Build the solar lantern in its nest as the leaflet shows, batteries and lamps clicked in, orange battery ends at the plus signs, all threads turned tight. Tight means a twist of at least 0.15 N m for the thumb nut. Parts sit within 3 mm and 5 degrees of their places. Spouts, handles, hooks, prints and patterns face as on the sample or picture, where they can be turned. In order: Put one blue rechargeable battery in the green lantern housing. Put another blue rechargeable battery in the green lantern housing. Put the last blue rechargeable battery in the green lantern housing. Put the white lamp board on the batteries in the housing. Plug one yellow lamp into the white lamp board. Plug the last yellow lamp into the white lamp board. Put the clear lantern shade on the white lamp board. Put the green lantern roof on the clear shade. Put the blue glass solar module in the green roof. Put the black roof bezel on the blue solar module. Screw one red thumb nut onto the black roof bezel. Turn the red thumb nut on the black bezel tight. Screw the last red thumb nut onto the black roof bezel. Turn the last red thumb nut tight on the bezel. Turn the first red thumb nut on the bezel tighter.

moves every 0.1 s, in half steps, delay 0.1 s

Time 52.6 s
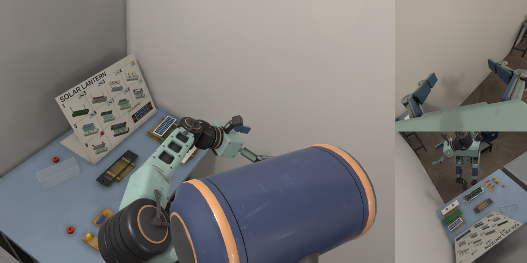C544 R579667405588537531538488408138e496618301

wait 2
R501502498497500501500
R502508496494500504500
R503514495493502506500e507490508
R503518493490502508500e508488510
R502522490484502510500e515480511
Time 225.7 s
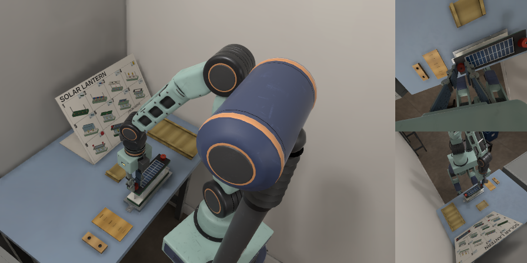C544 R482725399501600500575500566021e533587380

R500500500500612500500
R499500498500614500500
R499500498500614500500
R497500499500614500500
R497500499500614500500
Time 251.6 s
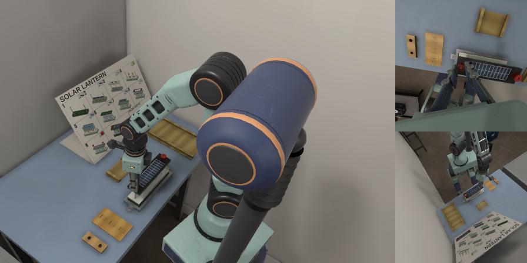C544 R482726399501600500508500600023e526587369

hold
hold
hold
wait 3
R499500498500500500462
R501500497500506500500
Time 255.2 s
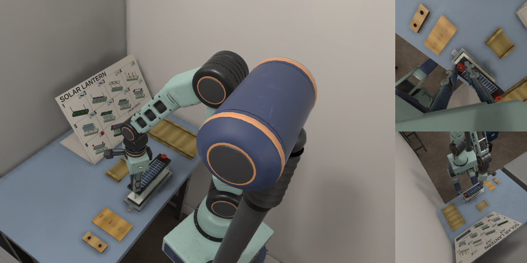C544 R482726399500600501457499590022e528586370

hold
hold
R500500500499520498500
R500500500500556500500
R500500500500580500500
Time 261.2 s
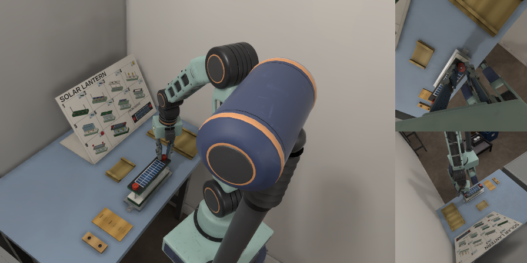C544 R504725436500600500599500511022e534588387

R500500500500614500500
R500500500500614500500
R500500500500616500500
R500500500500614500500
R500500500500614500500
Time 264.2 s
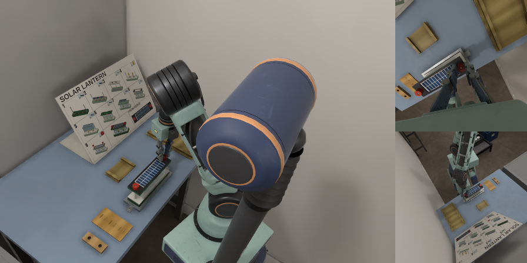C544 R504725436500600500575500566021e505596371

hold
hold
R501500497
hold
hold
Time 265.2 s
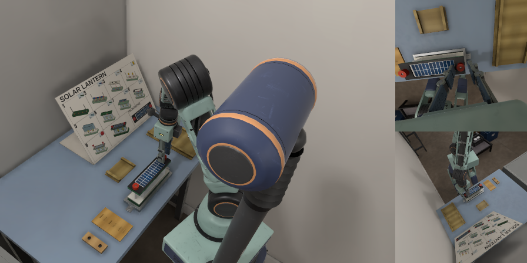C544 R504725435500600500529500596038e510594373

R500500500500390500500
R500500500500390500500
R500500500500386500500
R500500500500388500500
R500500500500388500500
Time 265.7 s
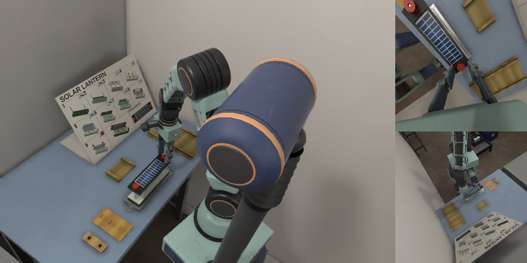C544 R504725435500600500431500572038e519590378

R500500500500390500500
R500500500500388500500
R500500500500388500500
R500500500500388500500
R502500499500388500500
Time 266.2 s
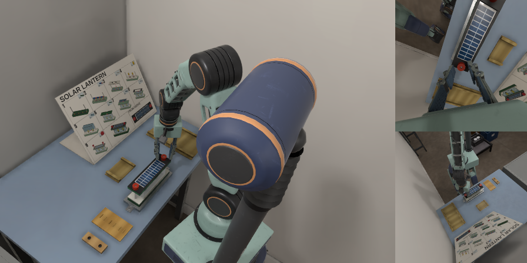C544 R504725436500600500403500476038e525589382

R500500500500390500500
R500500500500388500500
R500500500500388500500
R500500500500388500500
R500500500500390500500e505500504
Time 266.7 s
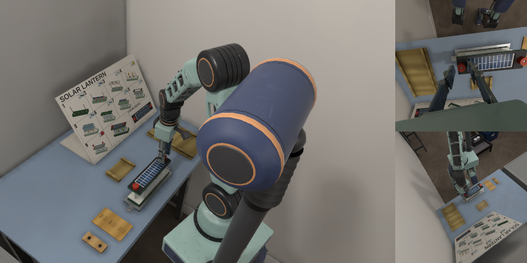C544 R504725435499600500472500404038e530589384

R500500500500388500500
R499500498502386499500
R500500500502388499500
R500500500500388500500
R500500500500414500500
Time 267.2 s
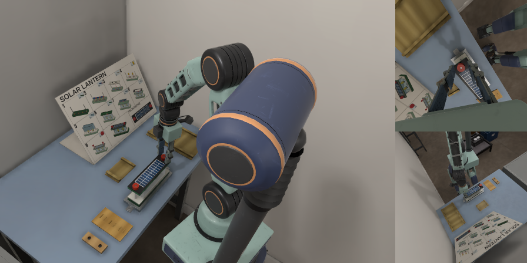C544 R504725435500600500570500428038e532588386

R500500500500458500500
hold
hold
R501500502500502500462
hold
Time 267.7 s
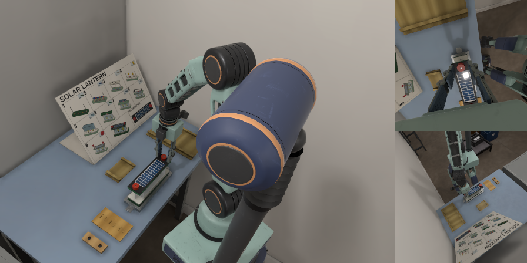C544 R504725435500600500587500451038e533588387

R500500500
hold
hold
hold
R500500500500508500500
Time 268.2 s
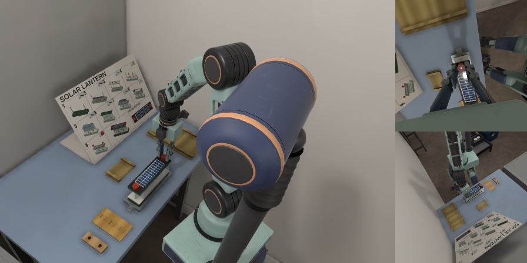C544 R504725436500600500587500451022e533589387

R500500500500546500500
R500500500500590500500
R500500500500610500500
R500500500500616500500
R500500500500614500500
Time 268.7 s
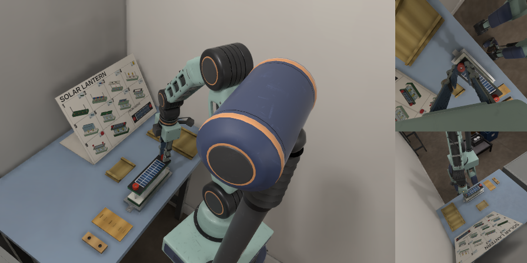C544 R504725435500600500539500408021e532589386

R498500501500614500500
R498500501500614500500
R499500503501616502500
R499500503501616502500
R499500503501614502500e480502489
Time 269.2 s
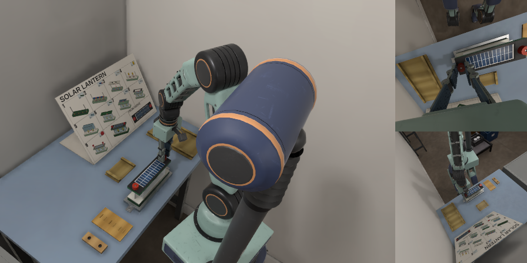C544 R504725435500600500438500422021e529589384

R500500504500614500500
R500500504500616500500
R502500503502616499500
R502500503502616499500
R502500503502616499500
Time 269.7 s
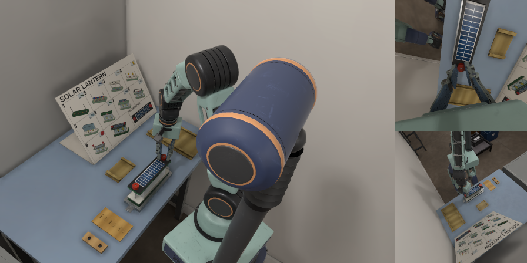C544 R504725435500600500401500517021e523589381

R502500503502616499500
R502500503502616499500
R504500502502616499500
R504500502500614500500
R504500502500616500500e463512480
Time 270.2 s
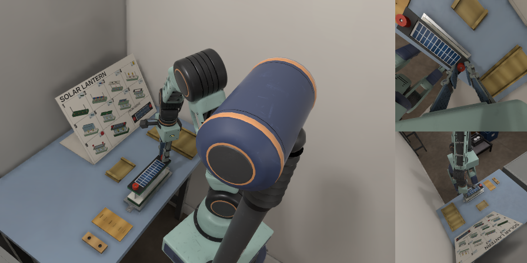C544 R504726435500600500467500595022e518591377

R501500502500618500500
R498500501500612500500
R499502503500572500500
R499502503502530499500
hold
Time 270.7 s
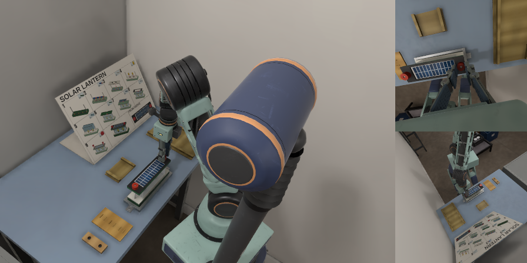C544 R504725435500600499546500589022e509594373

hold
R501502502500504500516
hold
hold
R500500500
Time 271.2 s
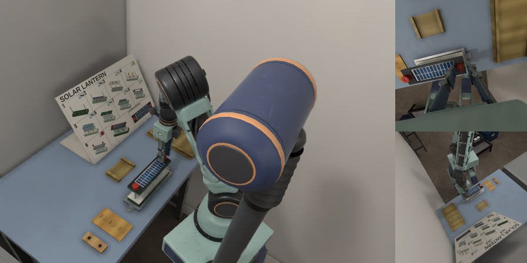C544 R504726436500600500549500587037e509594373

hold
hold
R500484500
R500468500503500501500
R498452504510500506500
R494444510518500511500
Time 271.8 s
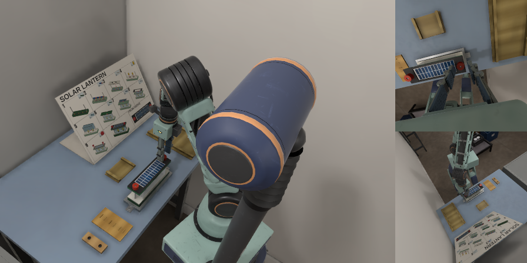C544 R504722436500600501549500587038e511593371

R490446519521500513500
R485452525522500515500
R485466522518500511500
R491480512510500506500
R494490506
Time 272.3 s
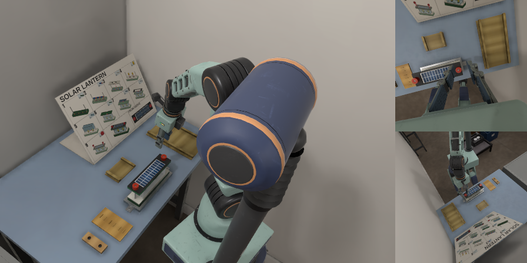C544 R501709440489598518550490586038e533585364

hold
hold
hold
hold
hold
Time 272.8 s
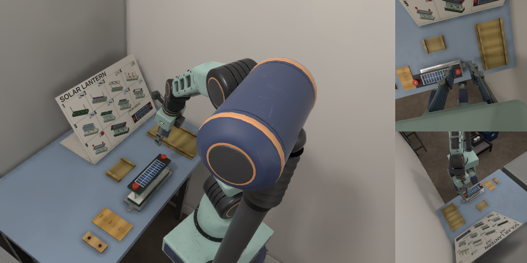C544 R501708441488597520550489586038e534585363

hold
hold
hold
hold
hold
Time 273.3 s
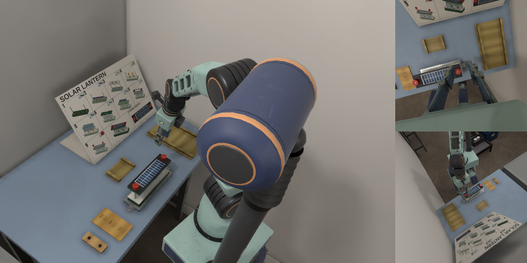C544 R501708441488597520550489586038e534585363

done
